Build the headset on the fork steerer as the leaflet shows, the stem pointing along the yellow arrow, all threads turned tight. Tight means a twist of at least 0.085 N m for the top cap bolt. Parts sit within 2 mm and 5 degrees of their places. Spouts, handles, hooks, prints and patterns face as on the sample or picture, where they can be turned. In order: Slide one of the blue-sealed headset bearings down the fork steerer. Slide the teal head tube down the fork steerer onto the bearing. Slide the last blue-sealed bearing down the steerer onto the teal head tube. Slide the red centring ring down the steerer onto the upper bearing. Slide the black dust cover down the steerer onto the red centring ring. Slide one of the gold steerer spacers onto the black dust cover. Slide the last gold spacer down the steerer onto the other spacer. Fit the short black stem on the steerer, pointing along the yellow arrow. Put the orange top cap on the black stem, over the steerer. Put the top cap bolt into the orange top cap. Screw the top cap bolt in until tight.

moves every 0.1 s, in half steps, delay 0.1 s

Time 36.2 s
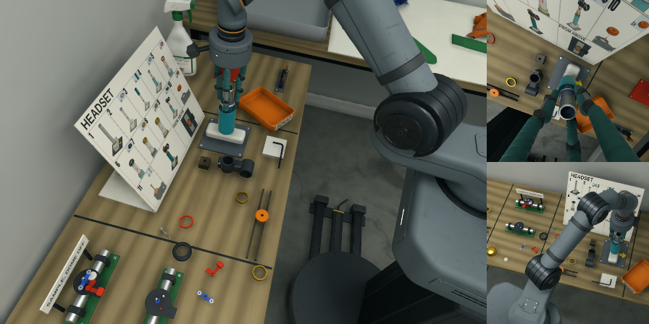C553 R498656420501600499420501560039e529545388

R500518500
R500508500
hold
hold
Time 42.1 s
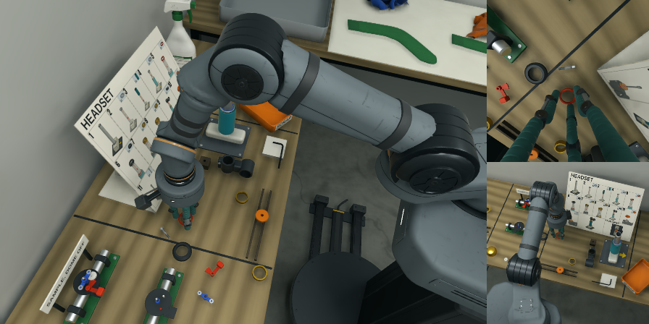C553 R475684349500600500403500523035e504559342

R518416554
R522418563
R522420567
R522424570
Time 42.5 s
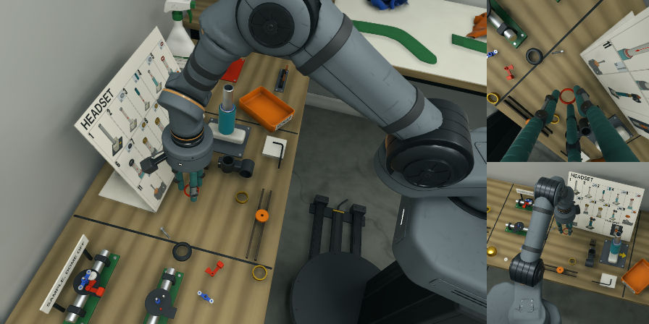C553 R479668360500600500403500523035e510548348

R522424575
R524428576
R524432581
R525436582
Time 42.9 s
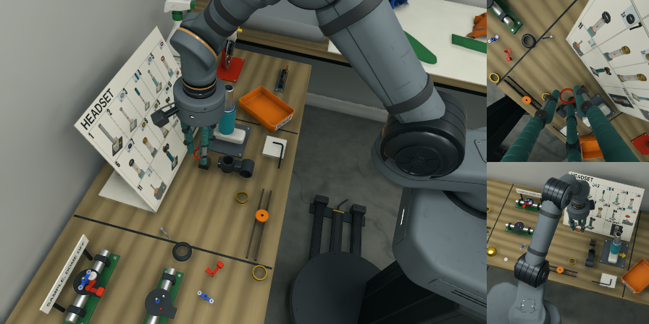C553 R484652376500600500403500523035e520537357

R525440585
R526446587
R527454591
R529464594
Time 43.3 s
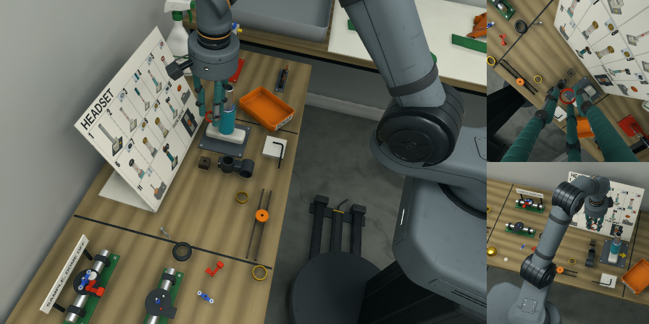C553 R491638398500600499403500523035e531531370

R528482597
R530498596
R524512576
R515518553
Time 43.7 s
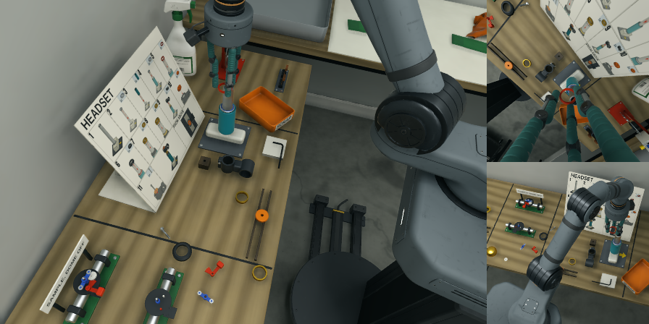C553 R497636417500600498403501523035e535534382

R507512524
hold
hold
hold
